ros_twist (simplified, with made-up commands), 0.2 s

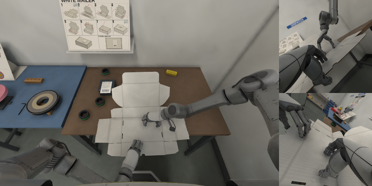R 461 -77 25, 1 2 -100, 23 97 2, 59, tips 12 13 134, 25 89 135, 6 89 135, -11 89 132. L 314 6 2, 54 -19 -82, -77 27 -57, 59, tips 12 -13 134, 25 -88 136, 7 -89 135, -11 -89 131. Base. Head 0 52. Camera 132 1 780, 62 0 -79, 0 -100 0

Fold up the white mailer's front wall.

right_twist: {linear: {x: -0.003, y: 0.001, z: -0.064}, angular: {x: -0.01, y: 0.00, z: 0.03}}
right_gripper: {position: 0.059}
right_thumb: {thumb_x: 0.000, thumb_y: 0.000, thumb_z: 0.000}
right_index: {index_x: 0.000, index_y: 0.000, index_z: 0.000}
right_middle: {middle_x: 0.000, middle_y: 0.000, middle_z: 0.000}
right_ring: {ring_x: 0.000, ring_y: 0.000, ring_z: 0.000}
left_twist: {linear: {x: 0.022, y: -0.003, z: 0.003}, angular: {x: 0.00, y: 0.00, z: 0.00}}
left_gripper: {position: 0.059}
left_thumb: {thumb_x: 0.000, thumb_y: 0.000, thumb_z: 0.000}
left_index: {index_x: 0.000, index_y: 0.000, index_z: 0.000}
left_middle: {middle_x: 0.000, middle_y: 0.000, middle_z: 0.000}
left_ring: {ring_x: 0.000, ring_y: 0.000, ring_z: 0.000}
cmd_vel: {linear: {x: 0.000, y: 0.000}, angular: {z: 0.00}}
head: {pan: 0.00, tilt: 0.00}
